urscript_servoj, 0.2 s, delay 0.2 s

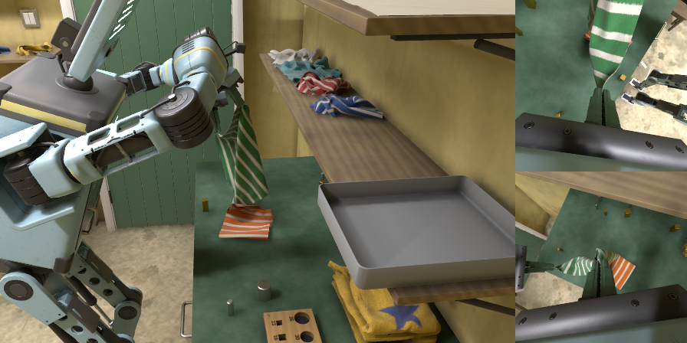R joints 131 6 -77 90 -96 85 52, 493 97 1217, 45 30 -84, 55 -83 0, 2. L joints 95 75 -61 122 -77 78 -21, 426 281 1059, 19 -42 -89, -93 -38 -1, 2. Torso joints 449. Base. Camera 424 -1057 1600, 9 88 -47, 99 -11 0
servoj([2.2885, 0.1102, -1.3399, 1.5661, -1.6833, 1.4785, 0.9144]) # right
rq_move(250) # right
servoj([1.6613, 1.3041, -1.0560, 2.1339, -1.3480, 1.3579, -0.3649]) # left
rq_move(251) # left
set_torso([0.449])
set_base([0.000, 0.000, 0.0000])

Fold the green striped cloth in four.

servoj([2.2977, 0.1330, -1.3342, 1.5848, -1.6694, 1.5028, 0.9323]) # right
rq_move(255) # right
servoj([1.6784, 1.2824, -1.0439, 2.1352, -1.3482, 1.3769, -0.3749]) # left
rq_move(254) # left
set_base([0.000, 0.000, 0.0001])
